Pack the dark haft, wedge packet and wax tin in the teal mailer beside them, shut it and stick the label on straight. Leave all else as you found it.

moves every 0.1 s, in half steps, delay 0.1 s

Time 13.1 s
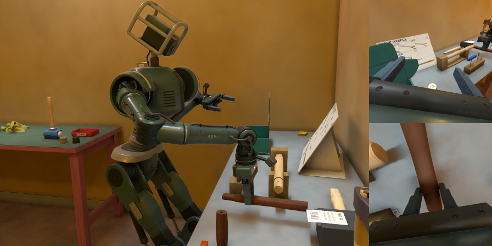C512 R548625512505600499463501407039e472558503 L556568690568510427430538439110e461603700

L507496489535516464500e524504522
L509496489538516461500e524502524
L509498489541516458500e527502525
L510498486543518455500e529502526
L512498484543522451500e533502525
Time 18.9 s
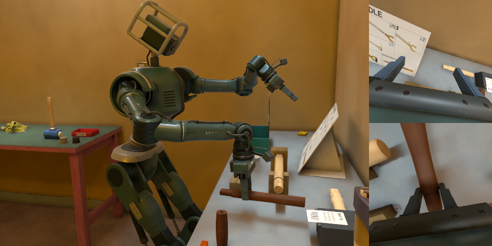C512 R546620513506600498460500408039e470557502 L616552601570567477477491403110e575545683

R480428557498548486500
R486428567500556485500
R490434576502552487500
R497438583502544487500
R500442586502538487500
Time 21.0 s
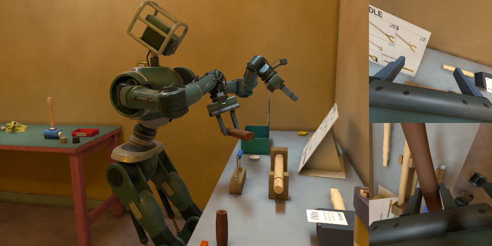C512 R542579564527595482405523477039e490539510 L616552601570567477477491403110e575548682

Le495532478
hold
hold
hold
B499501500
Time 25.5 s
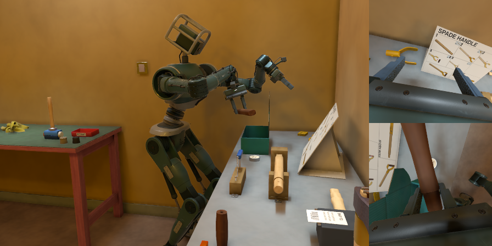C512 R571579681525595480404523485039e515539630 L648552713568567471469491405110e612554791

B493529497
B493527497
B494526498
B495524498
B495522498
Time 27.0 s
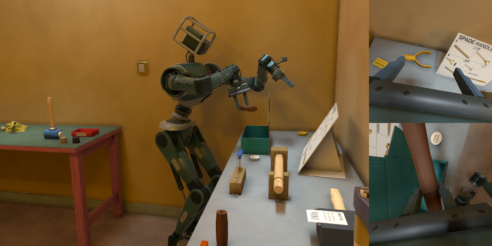C512 R579579708525595480403523487039e522539659 L657553737568567470467491406110e623554818

hold
hold
hold
hold
R507508515503506501500
R516520531506512505500
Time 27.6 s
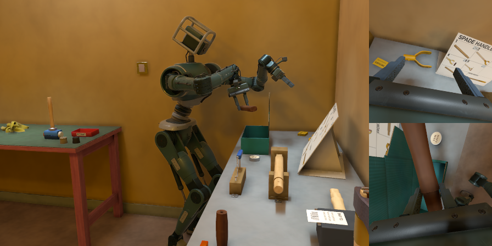C512 R579579708525595480403523488039e522539659 L656552737568567470467491406110e623554818

R526536550511518509500
R534546567514524512500
R539550576514526512500
R539550576514528512500
R539550576514528512500
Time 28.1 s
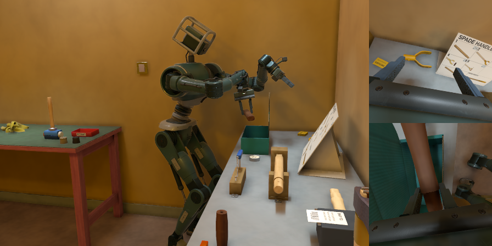C512 R587590724512598486401513510039e536545669 L656552737568567470467491406110e623554818

R538550574512528513500
R532554563510524512500
R526556550507520510500
R518550530504512505500
R510538512501504502500
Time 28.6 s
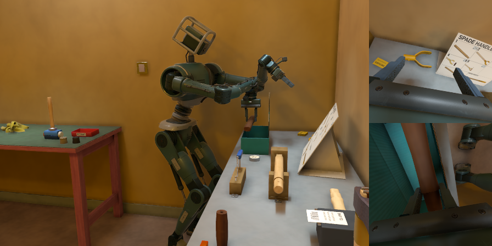C512 R596605740499600495405501532039e548555685 L656552737568567470467491406110e623554818

R504520501
R502506499500500500500
hold
hold
R501514496
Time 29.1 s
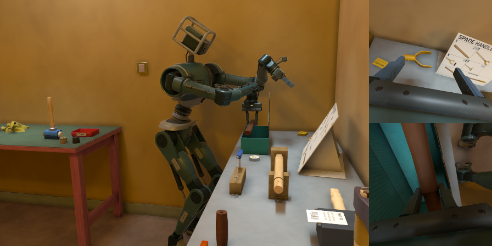C512 R597609741499600495406500533039e549557687 L656552737568567470467491406110e623554818

R502532493
R503554491500498500500
R505564490
R503574491498498501500e493526504
R503572495
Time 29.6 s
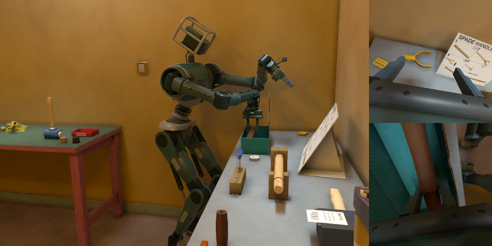C512 R597621739499600495405500532039e547562687 L656552737568567470467491406110e623554818

R502560499
R502544499
R502530499
R502522499
R500512500
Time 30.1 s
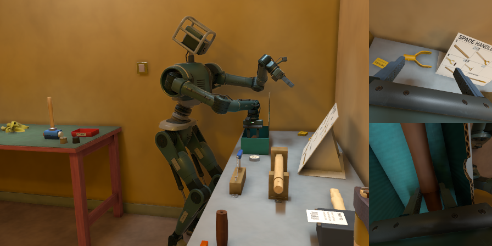C512 R598634739498600494405500531039e546568689 L656552737568567470467491406110e623554818

R500504500502500499500
hold
hold
R500500500500500500512
hold
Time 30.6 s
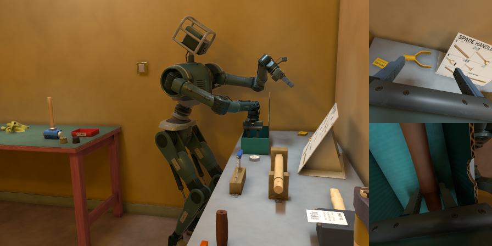C512 R598636739498600495405500531039e546569689 L656552737568567470467491406110e623554818

hold
hold
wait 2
R500478500
R500456500
R500432500
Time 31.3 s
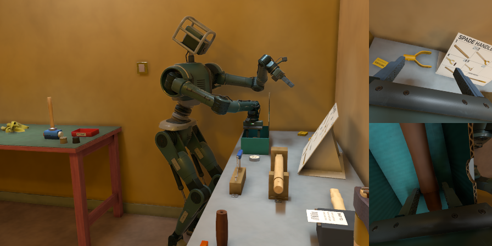C512 R598634739498600495405500531051e546568689 L656552737568567470467491406110e623554818

R497418499500498500500
R496406493499494498500
R490406482496488495505e497448470
R476430457489472487500e478450448
R464458434483456478506
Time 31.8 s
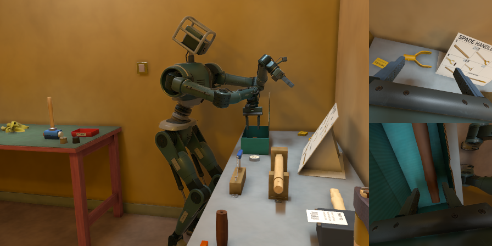C512 R597612737501600494404503527054e547558684 L656552737568567470467491406110e623554818

R459476423480448475500
R458480421480446475504
R459482423480448477500
R463482422480448475504
R465488415476450476500
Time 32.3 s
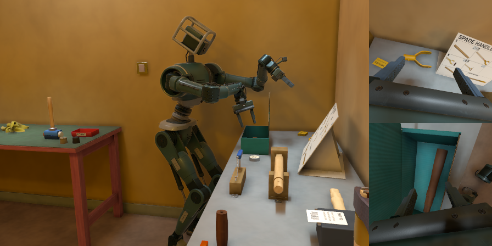C512 R586604717528595484405525480064e529550664 L656552737568567470467491406110e623555818

R469494409472452477504
R475500401468456477500
R480508395463458476504
R483518398460460479500
R486524402456458480500
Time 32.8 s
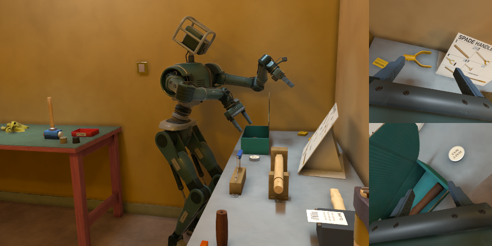C512 R579603693556581480430532436076e497547651 L656552737568567470467491406110e623554818

R486530410453458483500
R487538418453460485500
R495548432458464488500
R505554444465470490503
R514550464477480495500
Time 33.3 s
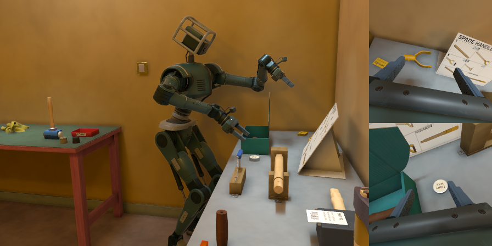C512 R576612671575562476464509407076e474549651 L656552737568567470467491406110e623554818

R515538483
R511520494497498499500
R504506499
hold
hold
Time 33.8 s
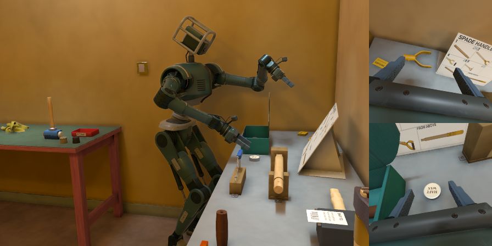C512 R578621666579557478473500404079e475553651 L656552737568567470467491406110e623554818

hold
hold
R506514500500500500497e516502499
R512530498500500500494
R520546496
R522554497
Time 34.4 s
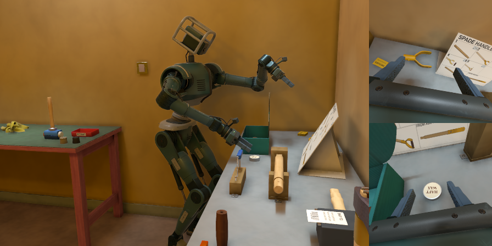C512 R580625665579557477473500404073e478554651 L656552737568567470467491406110e623554818

R522550497
R520542496502502499496
R515532495
R513526496500500500500
R508514498
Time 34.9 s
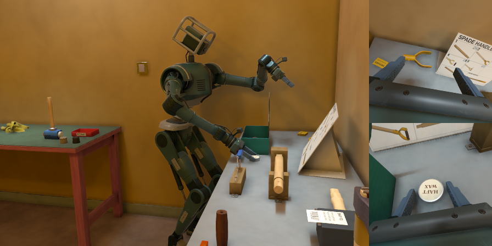C512 R585636664579557477472500404069e485561653 L656552737568567470467491406110e623554818

R504508499500500500460
R504508499501500502460
R504510501501498502460
R504508499501498502490
R502508499501500502490
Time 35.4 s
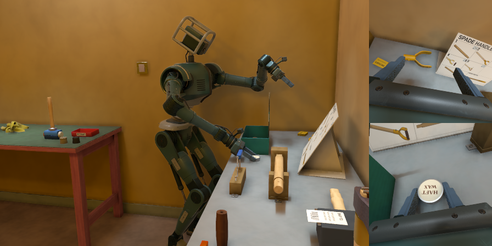C512 R586637664579557477473500404054e486562653 L656552737568567470467491406110e623554818

R502508499501500502490
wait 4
R498488501
R494466502
R490432503
R485412507
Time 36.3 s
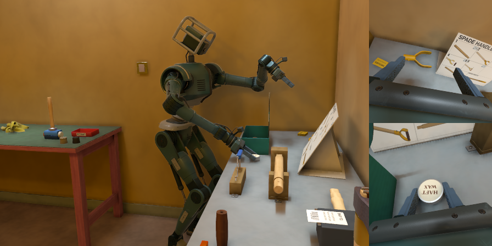C512 R585634664579558478473500404053e485560652 L656553737568567470467491406110e623555818

R483404518
R485406534503498501500
R496420556
R511436574503498503500
R524458589501498504500e566488496
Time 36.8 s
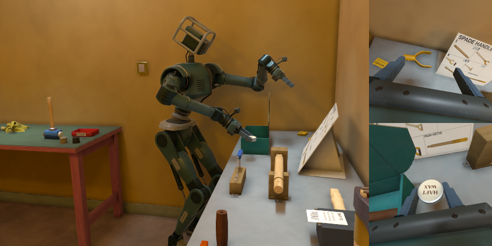C512 R582610672578559479473501404053e479548650 L656552737568567470467491406110e623554818

R531474597502500506500
R531480599502500506500
R532480601
R531482599501500504500
R530486602502500506500
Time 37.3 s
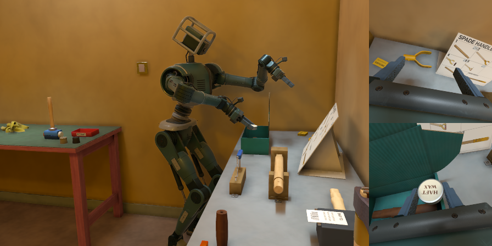C512 R589602696576562480474501403053e502548652 L656552737568567470467491406110e623555818

R529492600502500508500
R530498602503498510500
R530506604504498511500
R530512602504498513500
R529522592504498513500
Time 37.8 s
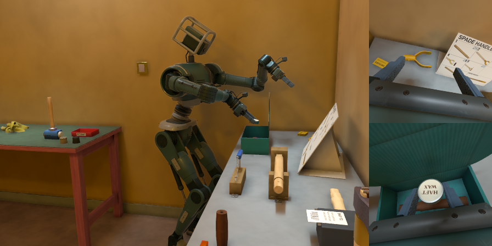C512 R598600723571568481474500403053e531551665 L656552737568567470467491406110e623554818

R528532577504498511500
R523536545
R517534515501500502500
R509522501
hold
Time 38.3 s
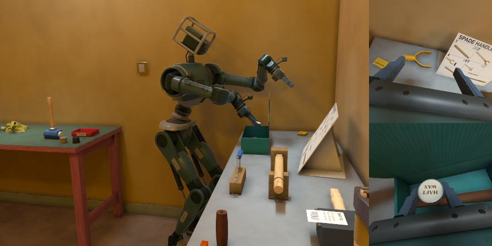C512 R604608739565574483475500403053e544556679 L656552737568567470467491406110e623555818

R500500500
hold
R502502499500500500509
R506516498502500506500
R510534497504500513500
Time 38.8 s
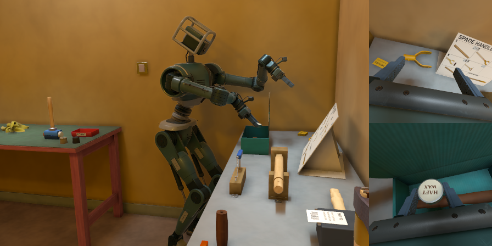C512 R605610739565575484475500403054e544556679 L656552737568567470467491406110e623555818

R517554495504500520500
R523566495505500523500
R529572493507500521500
R529568493504500513500
R523558493502500508500
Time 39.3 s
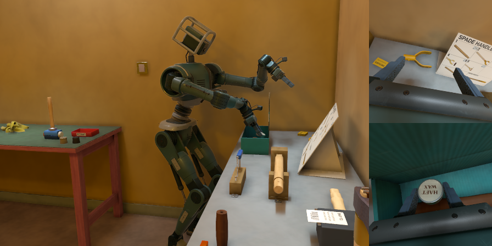C512 R611626738550586487475500403054e545561682 L656552737568567470467491406110e623555818

R511546496
R504532499501500502500
R498524501
R498512501500500500509
hold
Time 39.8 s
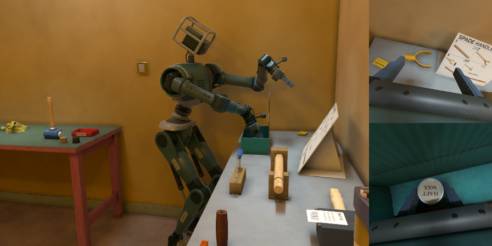C512 R613636737548587488475500403055e545566685 L656552737568567470467491406110e623555818

hold
hold
hold
R500500500500500500511
hold
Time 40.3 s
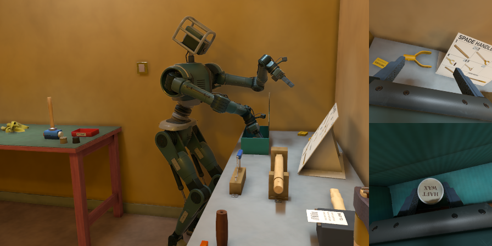C512 R613636737548587488475500403059e545566685 L656552737568567470467491406110e623555818

hold
hold
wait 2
R496480501 L511516509501490504497
R490458503 L526536521500476508491
R485436505 L540558534502464514500
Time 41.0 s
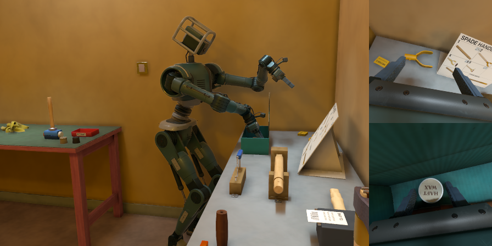C512 R612633738548587488475500403065e545566685 L658555739568569473472491405104e623555818

R480424502500500500504e502454480 L550574545503454518495
R476416489499502498500 L550580553504450520500
R470416470497504497511 L548584560504450520494
R467436441496506493500 L545582563504452520500
R465456417494508489511 L541580565503452518494
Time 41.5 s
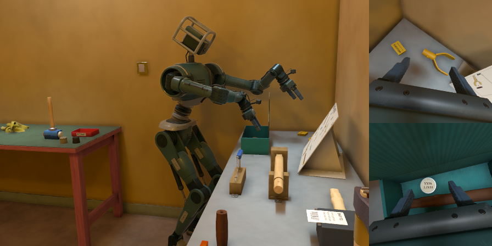C512 R606612734550586486473500404080e544554678 L670575752560580503515493401090e621560817

R464466404494508489500 L539578565502452514500
R464466404494508489510 L537578566503450510494
R466466404492510488500 L537578570502450506500
R465466402492510488510 L533578571501450504497
R463466403494510487500 L534574573503450501500
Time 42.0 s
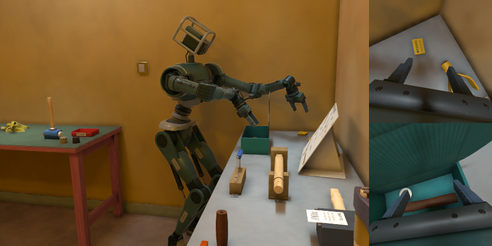C512 R596603709557579477465498406103e526548661 L680596770544585529558498418075e620565817

R464466404494508487503 L532572568503452501500
R465468408494508489500 L526570555502464499500
R469468413494508489500 L520568542502476499500
R474474431495508491500 L515558529500486500500
R481482452496504493500 L511542515
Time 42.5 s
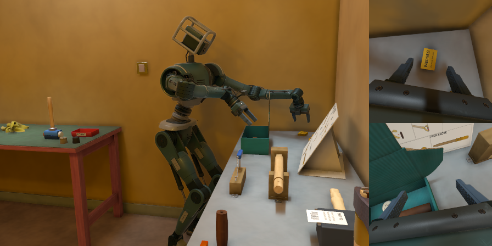C512 R587594685563571469458498409110e501543651 L687615786530585544582500443075e618569815

R490492476499502496500 L506524506
hold
R502500499
hold
hold
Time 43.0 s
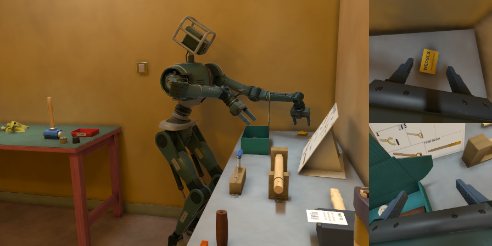C512 R585593680564569468457498410110e493543650 L688619787530585543583500444075e617571815

hold
hold
L501500497
hold
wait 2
L504514505500500500497
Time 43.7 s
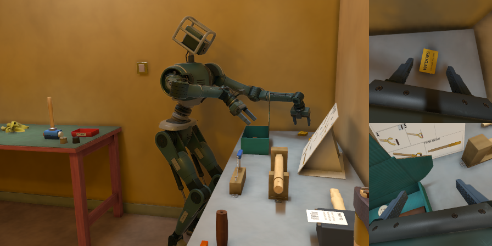C512 R585593680564569467457498410110e494543650 L688619787530585543582500443075e617571814

L507532510500498500500
L511548513500498500496
L513554515500498500496
L513550515500500500496
L510544512500500500500
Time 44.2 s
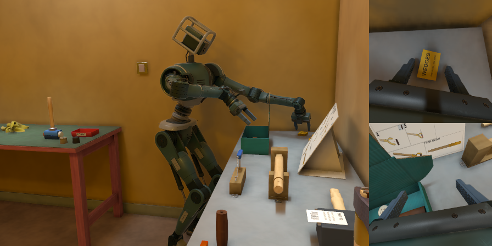C512 R585593680564569467457498410110e494543650 L691630790529585544583500445067e616572812

L507536508
L506528505
L503514503
hold
L503508501500500500496
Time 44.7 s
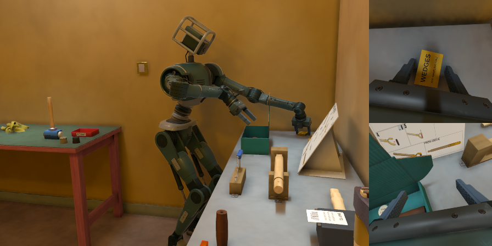C512 R585592680565569467457498410110e494543650 L692636791529585544583500445067e615572807

hold
L501508502500500500496
hold
L501508504500500500496
hold
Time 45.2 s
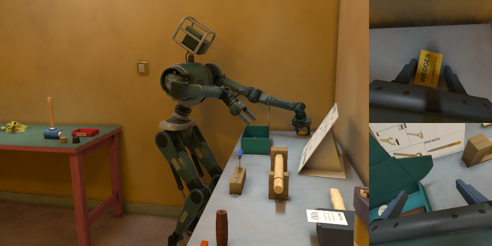C512 R585593680564569467457498410110e494543650 L692636791529585544583500445060e615572807

L501508504500500500496
hold
L501508502500500500496
hold
L501508502500500500496
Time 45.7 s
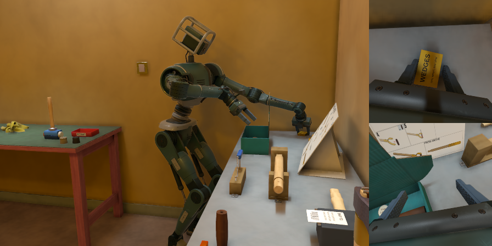C512 R585593680564569467457498410110e494543650 L692636791529585544583500445055e615572807

hold
L501508504500500500496
hold
L501508504498500501496
hold
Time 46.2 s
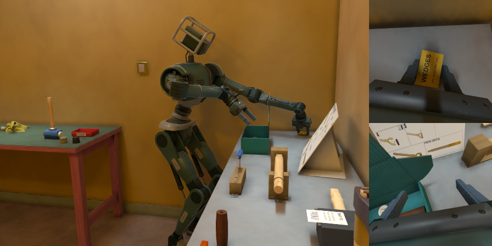C512 R585593680564569467457498410110e494543650 L692636791529585544583500445048e615572807

L501508502500500500496
hold
hold
hold
L498486501
L497460499
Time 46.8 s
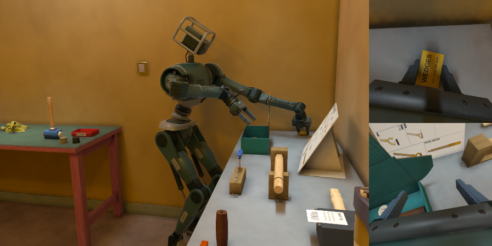C512 R585593680564569467457498410110e494543650 L692636791529585544583500445047e615572807

L496426493500502500500
L492404482502508499500
L488402462504524501500
L482408443509540501500
L480412429511550501500
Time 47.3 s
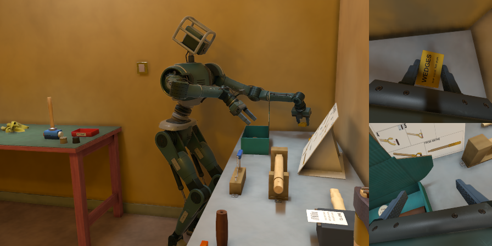C512 R585593680564569467457498410110e494543650 L691617787533584543578501438047e618570815

L481414426513552500500
L479414425513552502500
L475416426511552501500
L467416429509550501500
L459418435507546502500
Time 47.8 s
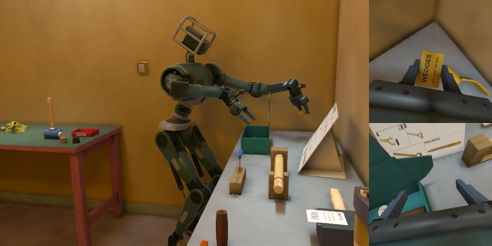C512 R585593680564569467457498410110e494543650 L685594767550581531541510409047e620564813

L445420440505542503500
L436424449505538503500
L425428456503532501500
L415432464499528503500e508464500
L409440472497522503500e511450507
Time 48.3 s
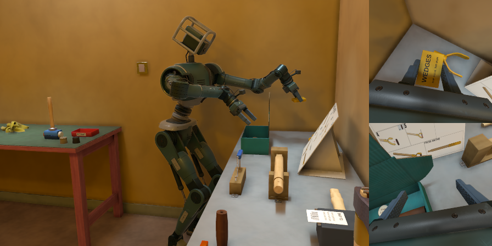C512 R585593680564569467457498410110e494543650 L670573752558580514504515401047e621557811

L404444480497516505500e512428513
L401450485497512505500e510418512
Re500502500 L398452488495512506500e506412511
L396454491495512504500e499418504
L396458489495510504500e494426495
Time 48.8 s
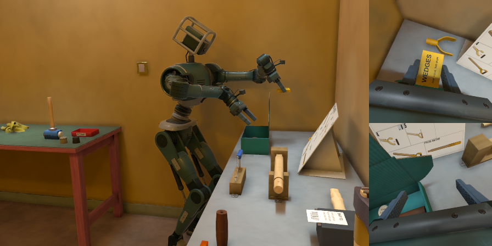C512 R585593680564569468457498410110e494543650 L644558746557582502487511401047e624539814

L394466483495512504500e489428487
L390478478493516504500e484426484
L392500475492518502500e482430483
L397524472492520500500e478438477
Re502492499 L412554467492520500500e481456472
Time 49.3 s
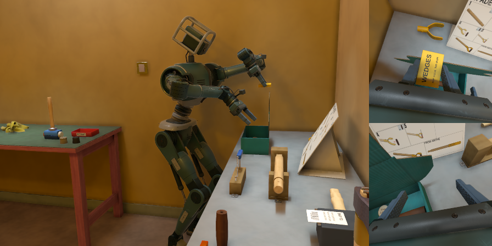C512 R585592680564569467457498410110e494543650 L616550741556582490473506404047e621519811

L428578466491522499500e489490466
L452592467492520496500e498526461
L467602468494518495500e504548461
L480608471494516495500e503556463
L489608472494516495500
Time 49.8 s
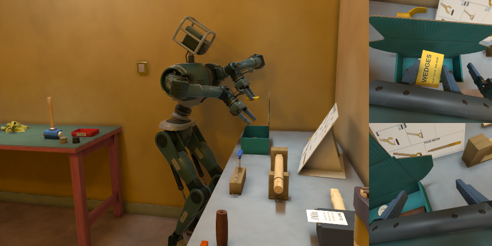C512 R585593680564569467457498410110e494542650 L599571733555579475456502410047e618519801

L494610475494516494500
L494604475494514494500e501572477
L496582480494512495500e500564485
L498554486
L498526494497504499500
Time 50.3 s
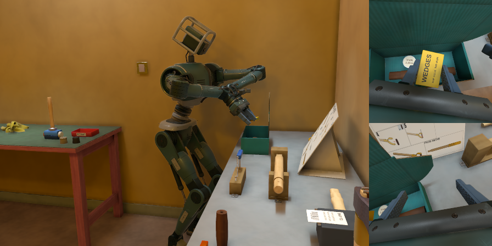C512 R585593680564569467457498410110e494542650 L597598726556575464445500417047e619536795

L499510498
L500500500500500500500
hold
hold
hold
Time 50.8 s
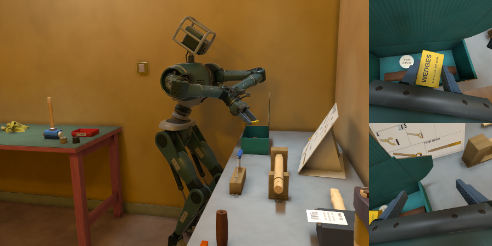C512 R585593680564569467457498410110e494542650 L596602725555574462444500417047e619538794

B499498502
B498494505
L500500500 B497488508
B495484511
B494480515
B493476518
